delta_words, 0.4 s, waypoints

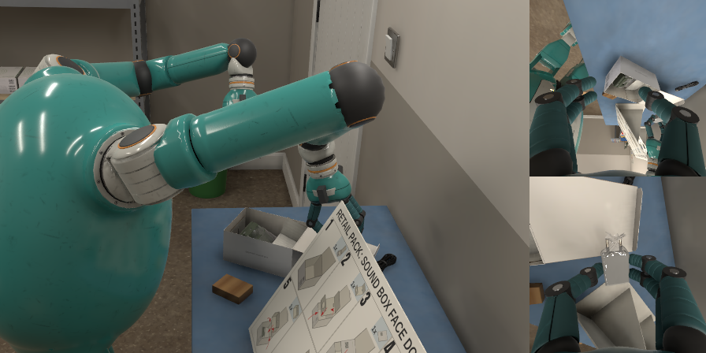R 184 697 1103, 31 94 -10, 89 -33 -32, 30, tips 0 -26 145, 12 21 146, -12 21 146. L -29 643 1381, 4 90 -44, 100 0 8, 59, tips 0 39 145, 12 -38 146, -12 -38 147. Base. Camera 834, 2 46 89, 100 -4 0

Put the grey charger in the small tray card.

R left 129 down 4 away 107 tipnear 2 cw 3 tipright 4 close 15t500523492i500483494m500483494 L away 1 tipaway 0 open 1t500500500i500500500m500500500 B500500500
